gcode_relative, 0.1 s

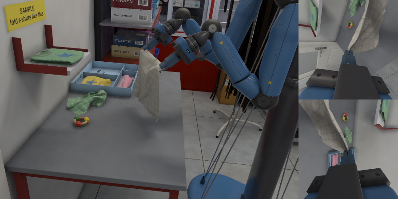R 553 -73 1121, 69 27 -67, 63 24 74, 2. L 463 163 1120, 73 14 -67, -63 -24 -74, 2. Base. Camera 457 1141 1443, 5 -90 -43, -99 -8 7

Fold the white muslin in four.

T1 G91 G1 X0.0 Y-0.6 Z0.1 A0.2 B-0.1 C0.1 S0.0
T2 G91 G1 X0.0 Y0.0 Z0.0 A0.0 B0.0 C0.0 S0.0
